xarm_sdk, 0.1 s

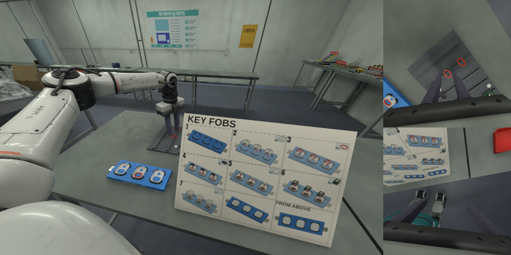R 300 -200 1072, 0 0 -100, 0 -100 0, 128. L 548 407 873, 0 0 -100, 98 -20 0, 37. Base. Camera 145 47 1263, 70 44 -57, 53 -85 0
right.set_servo_cartesian([300.4, -200.1, 1072.2, -180.0, -0.1, 0.0])
right.set_gripper_position(850)
left.set_servo_cartesian([548.1, 407.4, 873.3, -179.8, 0.2, 78.5])
left.set_gripper_position(244)
base.move(0.0, 0.0, 0.0)

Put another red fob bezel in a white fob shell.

right.set_servo_cartesian([300.3, -200.1, 1072.2, -180.0, 0.0, 0.0])
left.set_servo_cartesian([549.7, 407.9, 864.1, -180.0, 0.0, 78.9])
